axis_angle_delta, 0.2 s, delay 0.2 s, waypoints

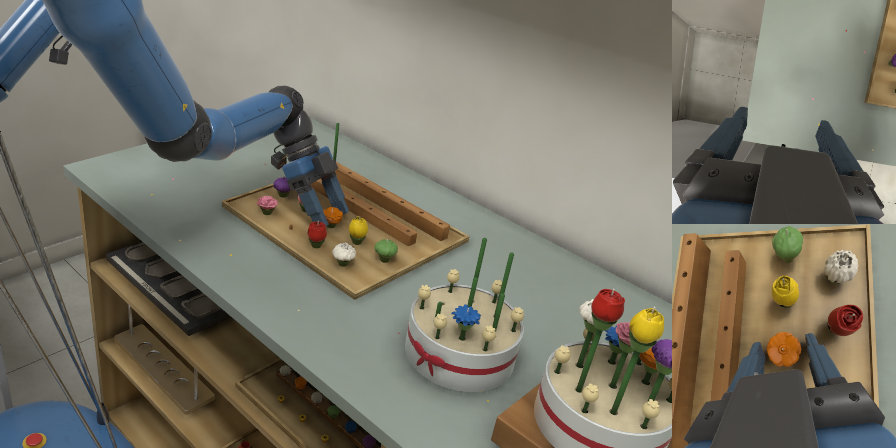R 583 -182 32, 9 -57 -82, -99 -17 0, 57. L 400 238 194, 41 3 -91, -2 -100 -4, 94. Base. Camera -297 -1005 739, 63 58 -52, 71 -70 8

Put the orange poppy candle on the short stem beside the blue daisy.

right position: 0.0 0.0 0.0; rotation: 0.71 -0.34 0.62 0.2; gripper: 3.6
left position: 0.0 0.0 0.0; rotation: -0.39 0.86 0.34 0.7
base: 0.0 0.0 0.0
